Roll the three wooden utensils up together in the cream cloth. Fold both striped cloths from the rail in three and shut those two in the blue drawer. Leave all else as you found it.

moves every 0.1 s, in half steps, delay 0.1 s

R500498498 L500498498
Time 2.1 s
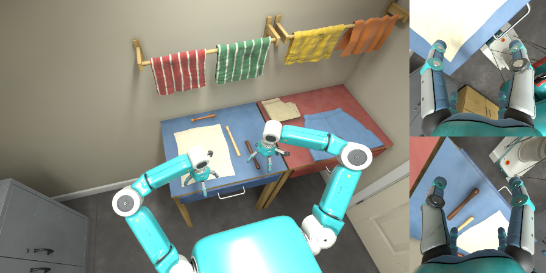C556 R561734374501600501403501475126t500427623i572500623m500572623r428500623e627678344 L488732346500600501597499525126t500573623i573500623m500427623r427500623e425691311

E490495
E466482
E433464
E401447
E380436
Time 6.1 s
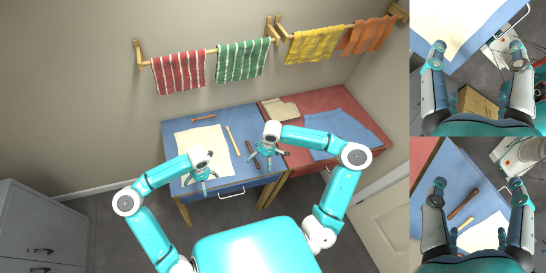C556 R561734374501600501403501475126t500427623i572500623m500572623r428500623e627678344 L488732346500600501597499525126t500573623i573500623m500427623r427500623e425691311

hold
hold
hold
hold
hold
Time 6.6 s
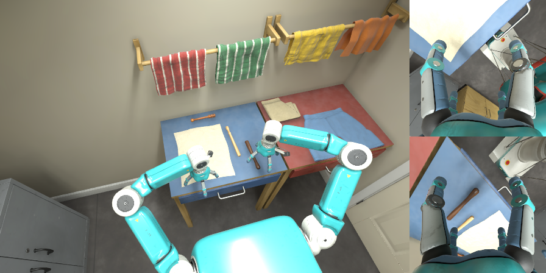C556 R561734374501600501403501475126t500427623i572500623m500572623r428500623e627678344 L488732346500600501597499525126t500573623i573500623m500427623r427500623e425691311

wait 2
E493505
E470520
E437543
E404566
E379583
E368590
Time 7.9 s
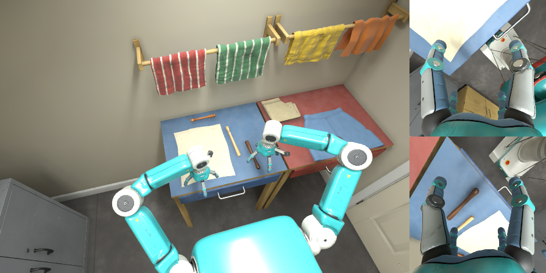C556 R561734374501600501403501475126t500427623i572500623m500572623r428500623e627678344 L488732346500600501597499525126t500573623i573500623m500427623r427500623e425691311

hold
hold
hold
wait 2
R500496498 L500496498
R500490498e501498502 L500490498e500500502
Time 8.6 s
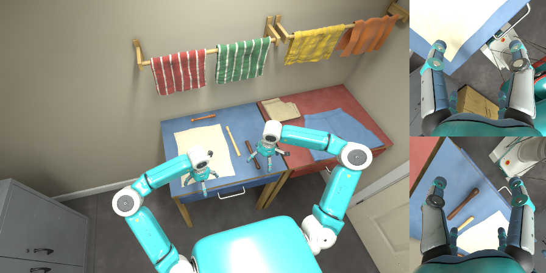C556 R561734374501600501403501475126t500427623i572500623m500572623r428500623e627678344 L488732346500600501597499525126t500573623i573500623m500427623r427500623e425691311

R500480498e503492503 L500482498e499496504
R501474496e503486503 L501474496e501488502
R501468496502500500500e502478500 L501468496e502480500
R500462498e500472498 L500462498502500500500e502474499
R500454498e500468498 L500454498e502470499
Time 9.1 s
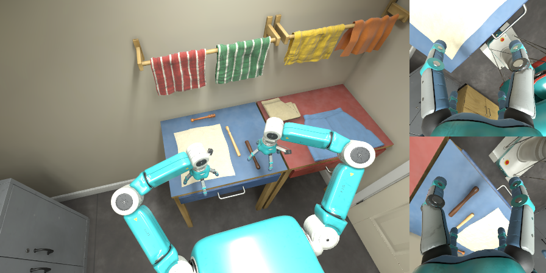C556 R561728374500600501403501475126t500427623i572500623m500572623r428500623e627675344 L488726346500600501597499525126t500573623i573500623m500427623r427500623e426688311

R500450498e498466500 L500450498e504466499
R500446498e499462498 L502446499e505462497
R500452498e499462498 L500452498e505464497
R500456498e499462498 L500456498e503464497
R500456498e499462498 L500458498e503464497
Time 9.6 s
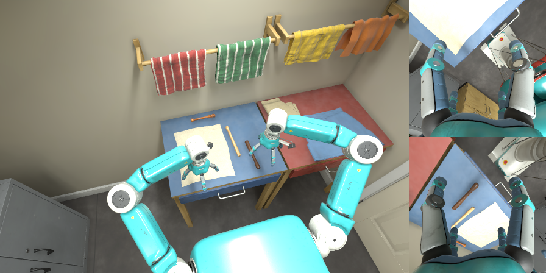C556 R561715374500600501403501475126t500427623i572500623m500572623r428500623e627666344 L488713346500600502597500525126t500573623i573500623m500427623r427500623e427679310

R500456498e499462498 L500456498e503464497
R500456498e499462498 L500456498e503464497
R500458498e499462498 L500458498e503464497
R500460498e498464500 L500460498e501464496
R500458498e498464500 L500458498e502464499
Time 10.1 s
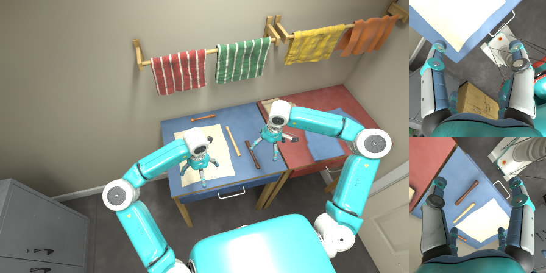C556 R561704374500600501403501475126t500427623i572500623m500572623r428500623e627655343 L488702346500600502597499525126t500573623i573500623m500427623r427500623e428669310

R500458498e499462498 L500456498e502464499
R500458498e499462498 L500458498e502464499
R500458498e500464500 L500460498e500464498
R500454498e498462500 L500456498e502460499
R500456498e498460500 L500454498e502460499
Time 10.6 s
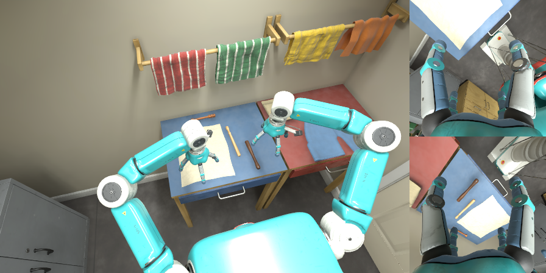C556 R561693374500600501403501475126t500427623i572500623m500572623r428500623e626645343 L488691346500600502597499525126t500573623i573500623m500427623r427500623e428659309

R500454498e498460500 L500454498e502460499
R500456500e498460500 L500456498e502462499
R500454500e498462500 L500454498e502462499
R500456498e500464500 L500456498e502462499
R500458498e500464500 L500458498e500462498
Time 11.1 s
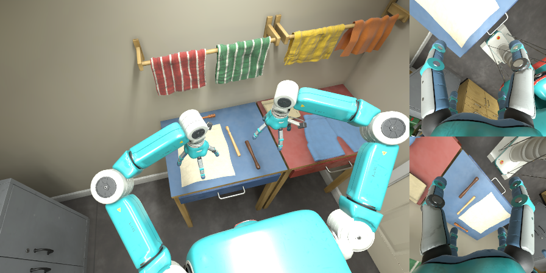C556 R561682374500600501403501475126t500427623i572500623m500572623r428500623e626634342 L488679346500600502597499525126t500573623i573500623m500427623r427500623e429648308

R500460498e500462500 L500460498e500464500
R500458498e500460500 L500458500e500462500
R500456498e500460500 L500456500e502460500
R500454498e500462502 L500454498e502462500
R500452498e500462502 L501452496e502462500
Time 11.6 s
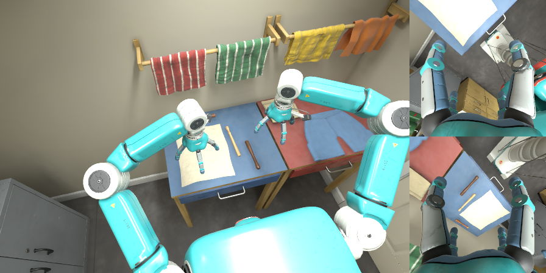C556 R561671374500600501403501475126t500427623i572500623m500572623r428500623e626624342 L488669346500600502597499525126t500573623i573500623m500427623r427500623e429637308

R500454498e500462502 L500456498e500460500
R500456498e500460502 L500456498498500500500e500460500
R500456498e500460502 L500454498e502460500
R500454498e498460501 L500452498e500460500
R500454498498500500500e500462502 L500456498e500462500
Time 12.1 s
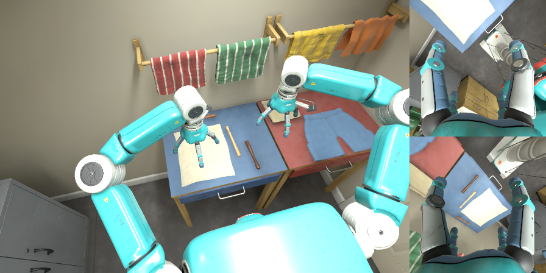C556 R561660374500600501403501475126t500427623i572500623m500572623r428500623e626613343 L488657346500600501597500525126t500573623i573500623m500427623r427500623e430627308

R500454498e499464504 L500456498e500464502
R500458498e501464504 L500458498e500464502
R500464498e503464503 L500462498e498466501
R500470498e503470505 L500468498e498472501
R500476498e503482505 L500476498e500482502
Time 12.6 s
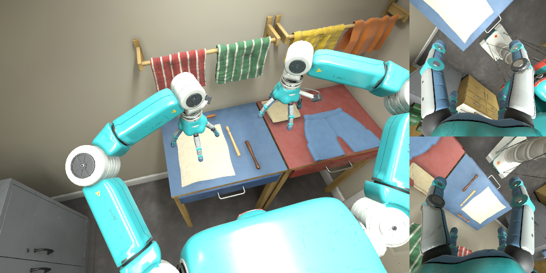C556 R561649374500600500403501475126t500427623i572500623m500572623r428500623e626603344 L488646346500600501597499525126t500573623i573500623m500427623r427500623e430617309

R500484498e501494504 L500484498
R500490498
hold
hold
hold
hold
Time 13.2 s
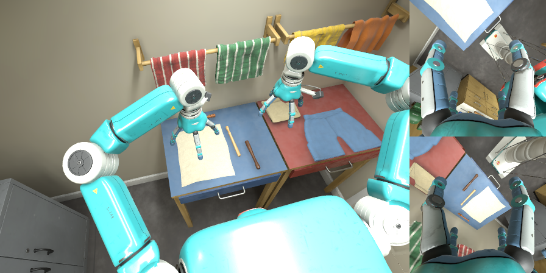C556 R561647374500600500403501475126t500427623i572500623m500572623r428500623e626601344 L488644346500600501597500525126t500573623i573500623m500427623r427500623e430614309

E493497
E472486
E439470
E407453
E387443
E384442
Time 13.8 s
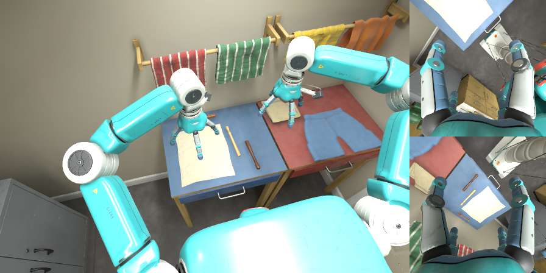C556 R561647374500600500403501475126t500427623i572500623m500572623r428500623e626601344 L488644346500600501597500525126t500573623i573500623m500427623r427500623e430614309

E400450
E432466
hold
hold
hold
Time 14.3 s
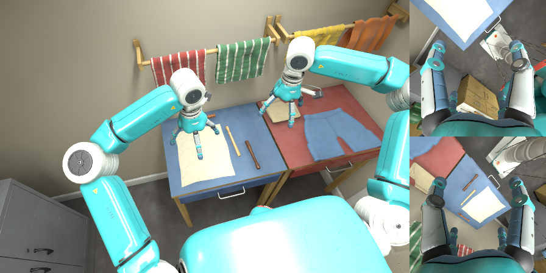C556 R561647374500600500403501475126t500427623i572500623m500572623r428500623e626601344 L488644346500600501597500525126t500573623i573500623m500427623r427500623e430614309

hold
hold
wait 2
E512500
E537500
E571500
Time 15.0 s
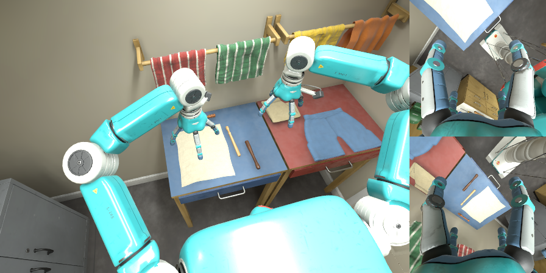C556 R561647374500600500403501475126t500427623i572500623m500572623r428500623e626601344 L488644346500600501597500525126t500573623i573500623m500427623r427500623e430614309

E600500
E616500
E613500
E592500
E558500
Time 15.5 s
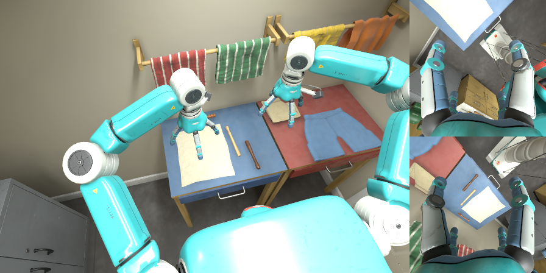C556 R561647374500600500403501475126t500427623i572500623m500572623r428500623e626601344 L488644346500600501597500525126t500573623i573500623m500427623r427500623e430614309

hold
hold
hold
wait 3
L500498498
R500504498e501512504 L500504498e499514504
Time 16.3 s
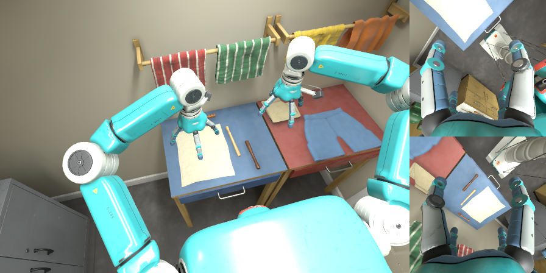C556 R561647374500600500403501475126t500427623i572500623m500572623r428500623e626601344 L488644346500600501597500525126t500573623i573500623m500427623r427500623e430614309

R500516498e502530507 L500516498e500530506
R502532499e502546507 L500530498e501542504
R502542499e502554507 L500540500e499550504
R500548498e504558509 L500548498e497556505
R500544498e502552507 L500546498e497550503
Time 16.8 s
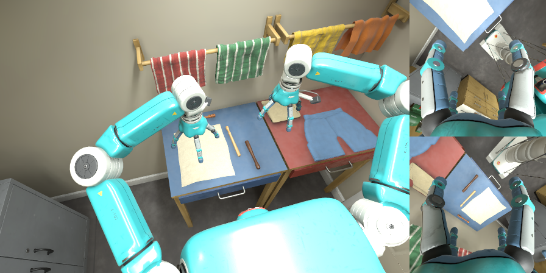C556 R561654374501600500403501475126t500427623i572500623m500572623r428500623e627610346 L488651346500600501597499525126t500573623i573500623m500427623r427500623e430622310

R500542498e500550506 L500544498e497548503
R500538498e501546504 L500536498e500544502
R500536498e499546504 L501536496e500544502
R501540496e501550504 L500540498e499546504
R501542496e500550506 L500540498e499548504
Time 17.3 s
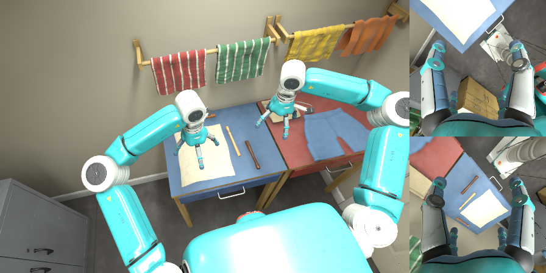C556 R561666374500600501403500475126t500427623i572500623m500572623r428500623e627623347 L488663346500600501597500525126t500573623i573500623m500427623r427500623e429635311

R500538498e500548506 L500538498e499546504
R500534498e499546506 L500536498e499544504
R500536498e499546506 L500536498e499544504
R500536498e499546504 L500534498e499542504
R500536498e499548506 L500536498e499544504
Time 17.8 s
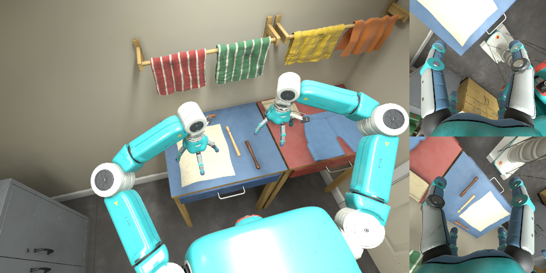C556 R561677374500600500403500475126t500427623i572500623m500572623r428500623e627636349 L488674346500600501597499525126t500573623i573500623m500427623r427500623e429647312

R500532498e499548506 L500532498e501542504
R500522498e499542506 L501522496e503536505
Re499524504 Le501520502
hold
hold
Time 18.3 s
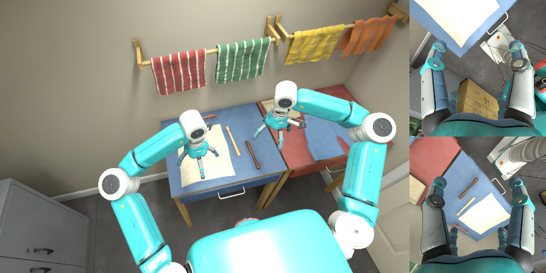C556 R561684374500600500403500475126t500427623i572500623m500572623r428500623e627647350 L488682346500600501597499525126t500573623i573500623m500427623r427500623e430657313

hold
hold
hold
E500514
E500540
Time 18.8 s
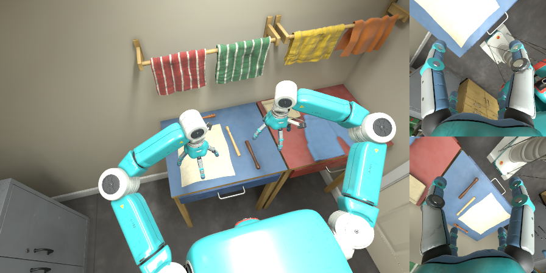C556 R561684374500600501403500475126t500427623i572500623m500572623r428500623e627647350 L488681346500600501597499525126t500573623i573500623m500427623r427500623e430657313

E500569
E500583
E500576
E500550
hold
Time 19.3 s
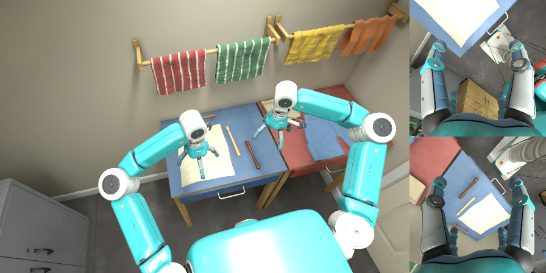C556 R561684374500600501403500475126t500427623i572500623m500572623r428500623e627647350 L488682346500600501597499525126t500573623i573500623m500427623r427500623e430657313

hold
hold
hold
hold
hold
B501500500
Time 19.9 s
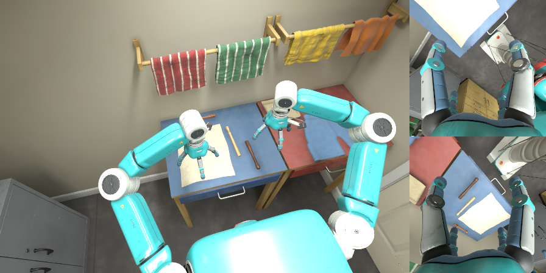C556 R561684374500600501403500475126t500427623i572500623m500572623r428500623e627647350 L488682346500600501597499525126t500573623i573500623m500427623r427500623e430657313

B510500500
R500498498 B525500500
B539500500
B548500500
B553500500
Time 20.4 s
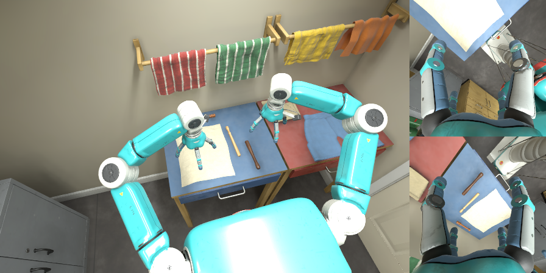C556 R558684386500600501403500475126t500427623i572500623m500572623r428500623e625647360 L485682358500600501597499525126t500573623i573500623m500427623r427500623e427657323

B553500500
B546500500
B534500500
B518500500
hold
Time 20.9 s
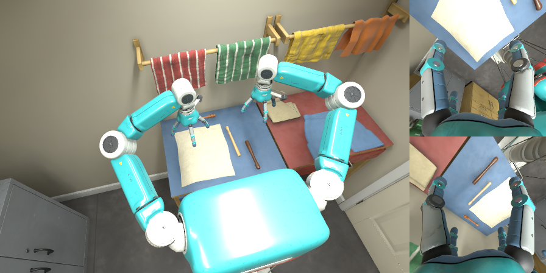C556 R552685409500600500403500475126t500427623i572500623m500572623r428500623e619647383 L479682381500600500597500525126t500573623i573500623m500427623r427500623e421657346

hold
hold
hold
hold
hold
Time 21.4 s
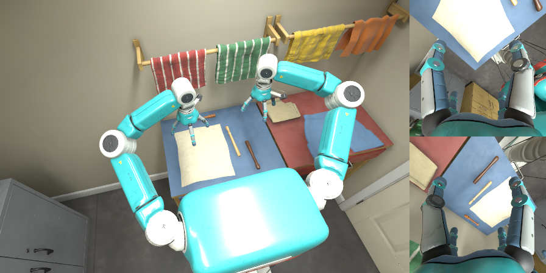C556 R552684409500600500403500475126t500427623i572500623m500572623r428500623e618647385 L479682381500600501597499525126t500573623i573500623m500427623r427500623e421657348

hold
hold
R498504501500494500500t500502500i499500500m500499500r501500500 L495500497500494500500
R496510501500486500500t500510500i490500500m500490500r510500500 L489504493500488500500e486492488
R492516500500480500500t500512500i488500500m500488500r512500500 L482508491500480500500e477482478
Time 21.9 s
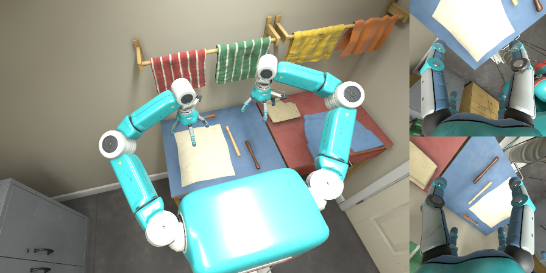C556 R552685409500600500404500472126t500429623i571500623m500571623r429500623e618647385 L478682380500600501596500528126t500573623i573500623m500427623r427500623e420657348

R489522503500474500500t500510499i489500499m500489499r511500499 L478508490500474500500e474478473
R488526505500468500500t500507499i490500499m500490499r510500499 L474512487500470500500e471476468
R486530505500464500500t500506500i489500500m500489500r511500500 L472514487500468500500e471480468
R486532505500464500500t500505500i488500500m500488500r512500500 L470516486500466500500e472480466
R486532505500464500500t500506500i488500500m500488500r512500500 L470516486500466500500e474488471
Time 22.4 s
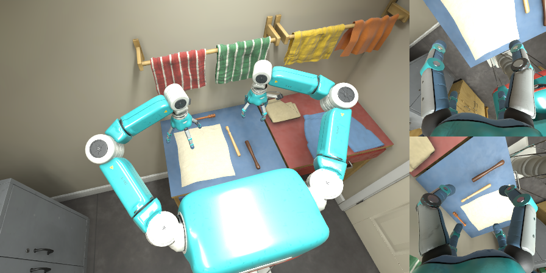C556 R548692410500600500415500447096t500444623i553500623m500553623r447500623e616651387 L472686378500600501586500551126t500573623i573500623m500427623r427500623e414651340

R486532505500464502500t500507500i488500500m500488500r512500500 L472518489500466500500
R486532505501462502500t500508500i488500500m500488500r512500500 L471518491500466500500
R486532505502462500500t500508500i495500500m500495500r505500500 L471520491500466500500
R488530505500464500500t500509500i495500500m500495500r505500500 L472520489500466502500
R488530505500464500500t500511500 L472520489500466502500
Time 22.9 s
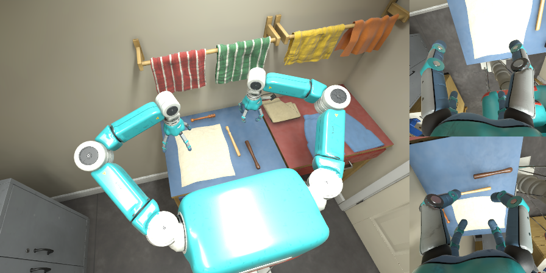C556 R545702412500600500439500421070t500455623i539500623m500539623r461500623e614657390 L464692376500600500565500576126t500573623i573500623m500427623r427500623e407651334

R488532505500464500500t500503500i492500499m500492499r508500499 L474520489500466500500
R486534505500464500500t500513497i477500493m500477493r523500493 L474520489500466500500
R488532505500464500500t500504499i495500499m500495499r505500499 L474522489500466500500
R491532504500464500500t500501500i506500501m500506501r494500501 L475522492500466500500
R489532503500464500500 L475522492500466500500
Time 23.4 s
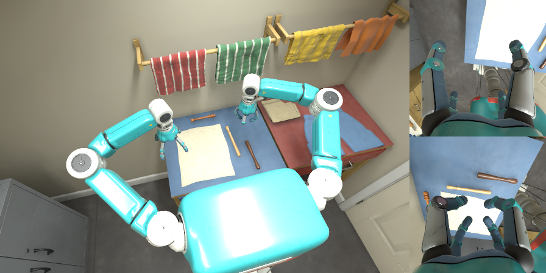C556 R541711414500600500469500405044t500467622i525500621m500525621r475500621e610662393 L456698373500600500538500593126t500573623i573500623m500427623r427500623e401653328

R489534503500464500500t500498501 L475522492500466500500
R489532503500464500500 L475522492500468500500
R491534504500464502500 L477524492500468500500
R491532504501464502500 L477524492500468500500
R491534504502464500500 L477524492500468502500
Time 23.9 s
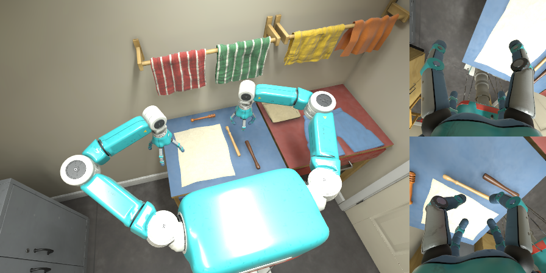C556 R538721415500600499502499400057t500464623i535500623m500535623r465500623e608668394 L450705372501600500508500600126t500573623i573500623m500427623r427500623e397655323

R489532503500462500500 L477526492500468502500
R489532503500464500500 L479528495500466500500
R491534504500464500500 L479528495500466500500
R491534504500464500500 L479528495500468500500
R491534502500464502500 L479528495500468500500
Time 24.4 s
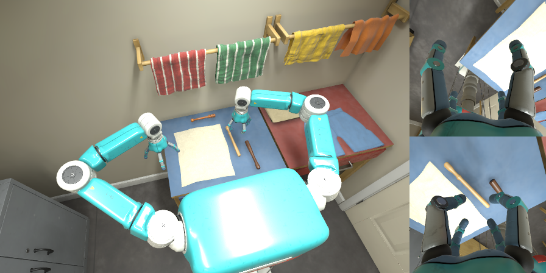C556 R536731417501600500536500407057t500464623i535500623m500535623r465500623e605674396 L444713370500600500477501597126t500573623i573500623m500427623r427500623e393658319

R491532502501464502500 L479530495500468500500
R493532504502464500500 L478532497501468502500
R493534504500462500500 L478530497501468502500
R491534504500462500500 L480532497500468500500
R491534502500464500500 L480532497500468500500
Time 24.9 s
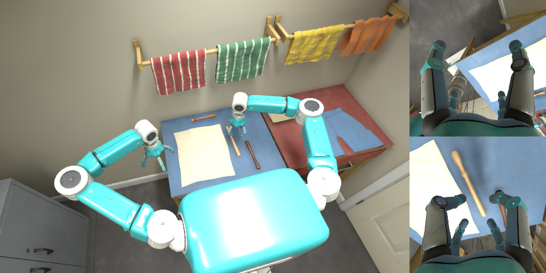C556 R533740418500600500566500425057t500464623i535500623m500535623r465500623e602680396 L438722370500600500449500586126t500573623i573500623m500427623r427500623e391662316

R493534502500464500500 L480532497500468500500
R493532502502466500500 L482530498500470500500
R493526502502472500500 L486528498500474500500
R496520501500478500500 L488520497502480500500
R498514500500484502500 L492514498502486500500
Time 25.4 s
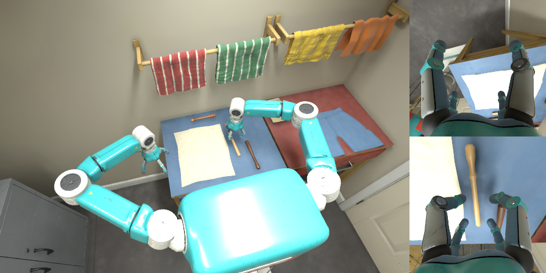C556 R531749419500600500585500448057t500464623i535500623m500535623r465500623e599685396 L433731370500600500428500569126t500573623i573500623m500427623r427500623e389665314

R500506498500490502500 L496506499500492500500
R500500498
hold
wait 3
R500494498 L501494496
hold
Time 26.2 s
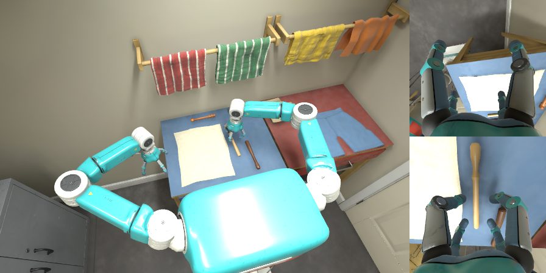C556 R531751419500600500588500453057t500464623i535500623m500535623r465500623e599686396 L432732370500600500424500565126t500573623i573500623m500427623r427500623e389666313

R500494498
hold
hold
hold
R500504498t500501500i499500500m500499500r501500500
R499514498t500509498i487500497m500487497r513500497
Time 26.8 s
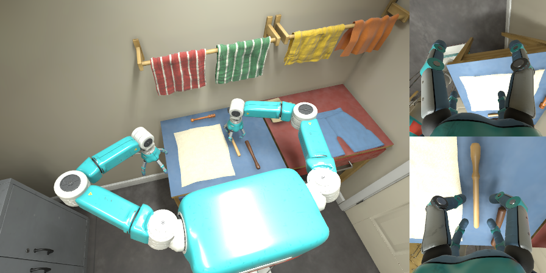C556 R531751419500600500588500453057t500464623i535500623m500535623r465500623e599686396 L432732370500600500424500565126t500573623i573500623m500427623r427500623e389666313

R499522498t500503500i497500500m500497500r503500500
R497526497t500508499i489500498m500489498r511500498
R497528497t500499501i503500501m500503501r497500501
R499528498i503500501m500503501r497500501
R500524500
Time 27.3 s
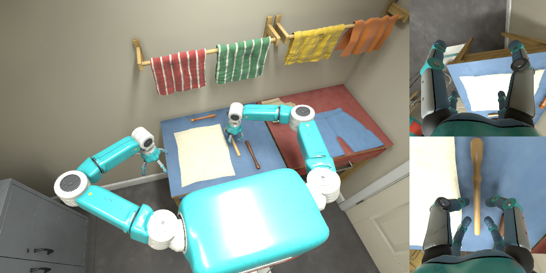C556 R530758419500600500588500453044t500471622i528500622m500528622r472500622e598690396 L432732370500600500424500565126t500573623i573500623m500427623r427500623e389666313

R500520500
R500516498
R500512498
R500506498
R500502498
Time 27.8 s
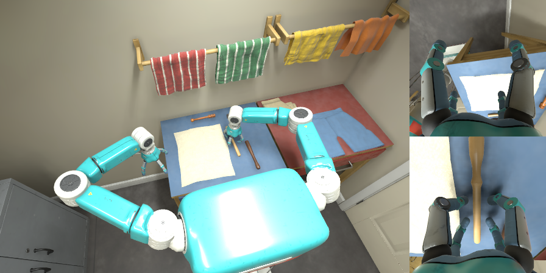C556 R530763419500600500588500453049t500469623i531500623m500531623r469500623e597693396 L432732370500600500424500565126t500573623i573500623m500427623r427500623e389666313

hold
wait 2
Rt500504500i496500500m500496500r504500500
hold
Rt500505500i496500500m500496500r504500500
Rt500504500i496500500m500496500r504500500
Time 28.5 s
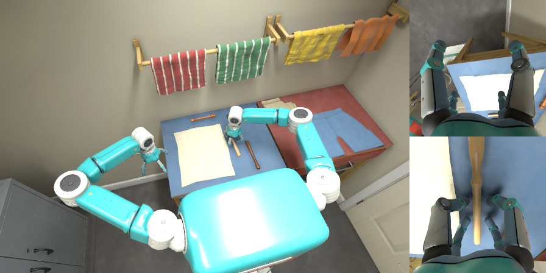C556 R530763419500600500588500453043t500472623i528500623m500528623r472500623e597693396 L432732370500600500424500565126t500573623i573500623m500427623r427500623e389666313

Rt500504500i496500500m500496500r504500500
Rt500504500i496500500m500496500r504500500
Rt500504500i496500500m500496500r504500500
Rt500504500i496500500m500496500r504500500
Rt500504500i496500500m500496500r504500500
Rt500504500i496500500m500496500r504500500
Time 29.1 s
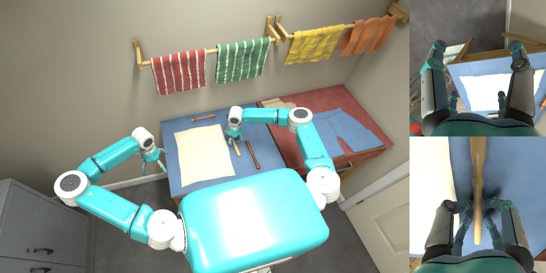C556 R530763419500600500588500453029t500480623i522500623m500522623r478500623e597693396 L432732370500600500424500565126t500573623i573500623m500427623r427500623e389666313

Rt500504500i496500500m500496500r504500500
Rt500499500i501500500m500495500r504500500
Rt500501500i499500500m500499500r501500500
Rt500505498i493500498m500494498r505500498
Rt500509496i488500495m500490495r510500495
Rt500510495i486500493m500487493r513500493
Ri487500494r511500495
hold
Ri488500495r511500495
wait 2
R500488498500502500500
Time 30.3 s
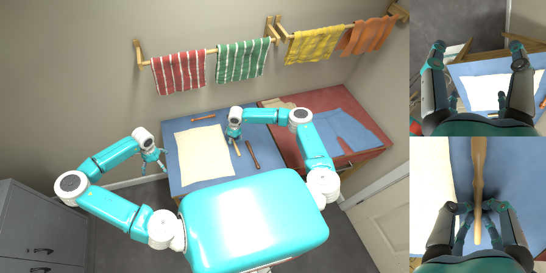C556 R530763419500600500588500453021t500483622i518500623m500518622r482500622e597693396 L432732370500600500424500565126t500573623i573500623m500427623r427500623e389666313

R500478498500504500500
R499468498500506500500
R497462495500506498500
R497462495500510498500
R496466493500514500500
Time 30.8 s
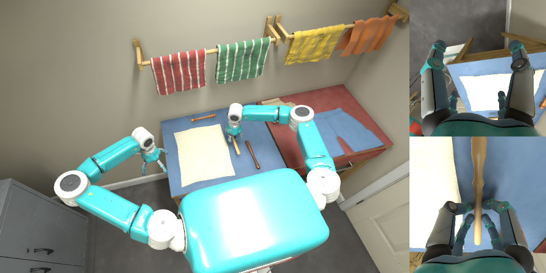C556 R530757418500600500586500449021t500483622i518500623m500518622r482500622e597690396 L432732370500600500424500565126t500573623i573500623m500427623r427500623e389666313

R490472491500522500500
R485478488500530500500
R480484482500534500500
R477484478500534500500
R473486475500532500500 L502496499
